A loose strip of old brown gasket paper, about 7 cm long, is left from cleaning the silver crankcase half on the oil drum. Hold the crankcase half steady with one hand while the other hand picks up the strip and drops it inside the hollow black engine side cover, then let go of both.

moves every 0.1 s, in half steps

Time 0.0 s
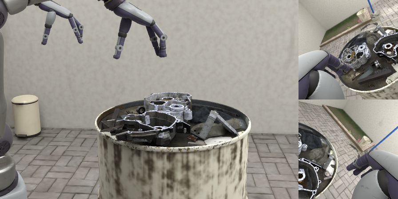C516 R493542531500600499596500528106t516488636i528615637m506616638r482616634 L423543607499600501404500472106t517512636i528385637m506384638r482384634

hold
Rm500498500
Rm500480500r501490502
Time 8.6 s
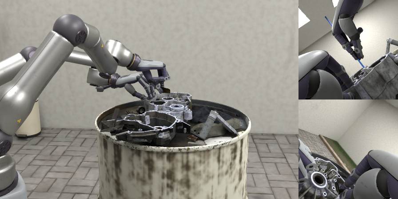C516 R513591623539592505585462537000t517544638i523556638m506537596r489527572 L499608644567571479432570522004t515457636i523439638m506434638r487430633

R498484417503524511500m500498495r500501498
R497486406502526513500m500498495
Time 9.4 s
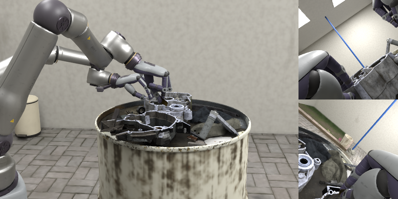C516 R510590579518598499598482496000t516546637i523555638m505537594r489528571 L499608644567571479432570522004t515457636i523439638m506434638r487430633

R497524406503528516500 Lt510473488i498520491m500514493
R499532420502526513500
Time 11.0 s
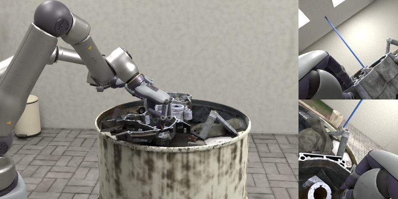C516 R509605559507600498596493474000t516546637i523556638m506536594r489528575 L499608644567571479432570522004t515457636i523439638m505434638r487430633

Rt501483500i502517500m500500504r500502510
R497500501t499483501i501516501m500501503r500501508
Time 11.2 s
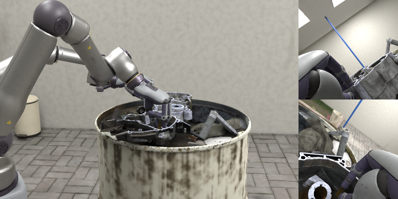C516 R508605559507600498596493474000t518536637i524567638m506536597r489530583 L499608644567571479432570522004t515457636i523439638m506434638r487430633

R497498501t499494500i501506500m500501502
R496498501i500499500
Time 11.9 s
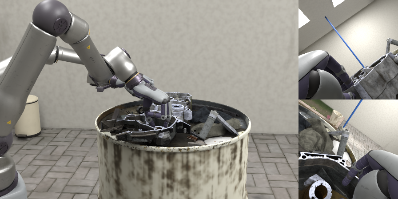C516 R508605559507600498596493474008t517530637i524572638m505537599r489530588 L499608644567571479432570522004t515457636i523439638m505435638r487430633

hold
R500498500 Lt509480492i499515493m500511494r500503499
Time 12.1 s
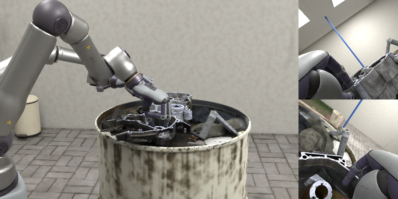C516 R508605559507600498596493474008t517530637i524572638m505537599r489530588 L499608644567571479432570522004t515457636i523439638m506434638r487430633

R500488500 Lt503493498i500505498m500504498r500501500
R500474500 Lt500501500i500499500m500499500r500499500
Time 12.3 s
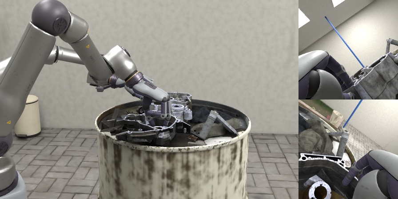C516 R508603559507600498596493474008t517530637i524572638m505537599r489530588 L499608644567571479432570522005t515458636i523438638m505434639r486430634

R496462499 Lt500501500i500499500m500499500r500499500
R492454498 Lt500502500i500499500m500499500r500498500
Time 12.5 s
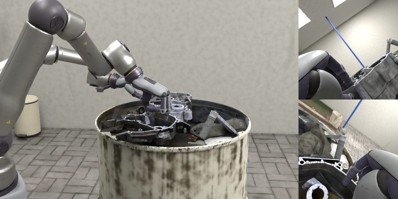C516 R507598559507600498596493474008t517530637i524572638m506537599r489530588 L499608644568571479433571521008t515459636i524437638m506432639r486428634

R489444494 Lt501502500i500498500m500498500r500498500
R482438492 L503502499t501507500i501494499m500495499r499494500
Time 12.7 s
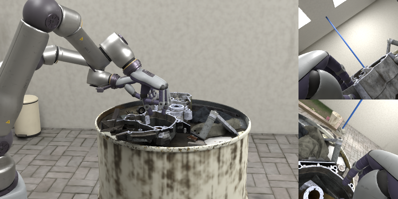C516 R505592558507600498596493474008t517530637i524572638m505537599r489530588 L499609644568571479433571521011t515461636i524435638m505431639r486427634

R471436486 L501488498500500500500t502514501i501488500m500490499r499489500
R463438484 L498472499t502521500i501485500m500487499r499485500
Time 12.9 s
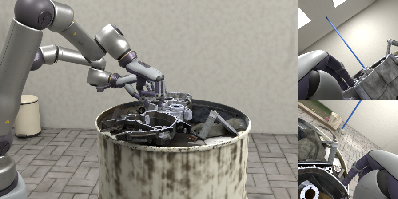C516 R503587557507600498596493474008t517530637i524572638m505537599r489530588 L499608644568571479433571521022t516466636i524430638m505426638r486422634

R456446481 L487456500t501515500i501488500
R450452479 L477446499t500506500m500496500r500496500
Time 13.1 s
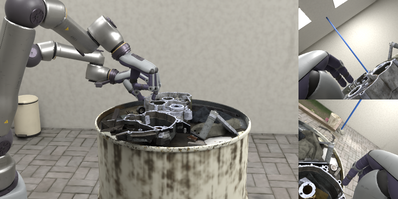C516 R497579554507600498596493474008t517530637i524572638m506537599r489530588 L497602644568571479433571521045t517480636i525419638m505418638r485412634

R451462478 L465438497r500502500
R451468478 L453436495r500504500
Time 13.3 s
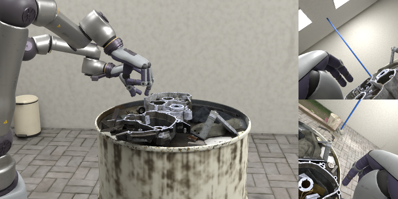C516 R491575552507600498596493474008t517530637i524572638m506537599r489530588 L493595643568570479433571521045t517480637i525418638m506418638r485413634

R454476481 L447444495r500504500
R458482482 L444454497r500503500
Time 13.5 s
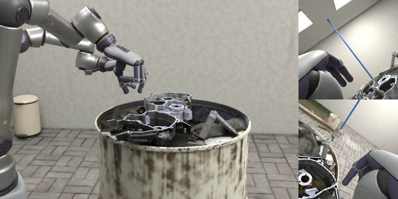C516 R486573550507600498596493474008t517530637i524572638m505537599r489530588 L487589643568570479433571521045t517480637i525418638m505418638r485416634

R463486484 L446462497
R467488485 L453468495
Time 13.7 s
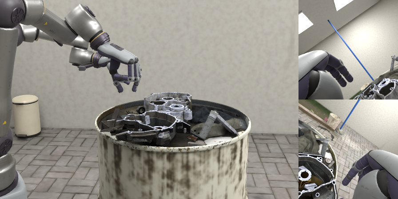C516 R482571548507600498596493474008t517530637i524572638m506537599r489530588 L481585642568570479433571521045t517480637i525418638m505418638r485417634

R473492487 L461478498
R478494491 L467482498
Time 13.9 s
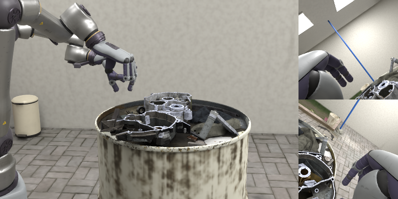C516 R479570546507600498596493474008t517530637i524572638m505537599r489530588 L477582642568570479433571521045t517480637i525418638m506418638r485417634

R489496496 L482490498
R496498499
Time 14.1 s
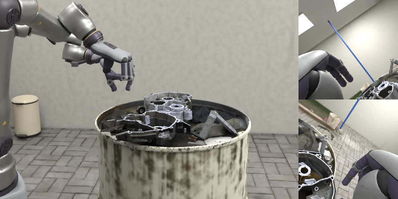C516 R478570546507600498596493474008t517530637i524572638m505537599r489530588 L475581642568570479433571521045t517480637i525418638m506418638r485417634

hold
L500500500
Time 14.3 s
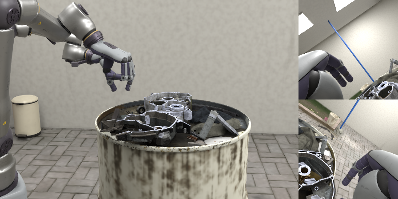C516 R478570546507600498596493474008t517530637i524572638m505537599r489530588 L475581642568571479433571521045t517480637i525418638m505418638r485417634

hold
hold
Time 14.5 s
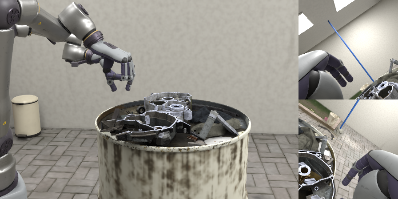C516 R478570546506600498596493474008t517530637i524572638m506537599r489530588 L475581642568571479433571521045t517480637i525418638m506418638r485417634

hold
hold
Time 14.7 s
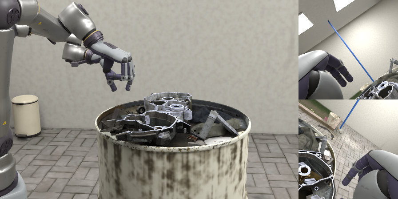C516 R478570546506600498596493474008t517530637i524572638m506537599r489530588 L475581642568571479433571521045t517480637i525418638m505418638r485417634

done
